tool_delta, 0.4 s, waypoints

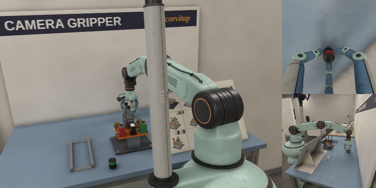R -86 539 1361, -3 100 8, -28 -9 95, 43, tips 0 -27 146, 27 16 146, -26 15 146. Base. Camera 574, -1 30 95, 100 4 0

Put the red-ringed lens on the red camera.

R500500503500500500488t500508500i496497500m504498500 B500500500
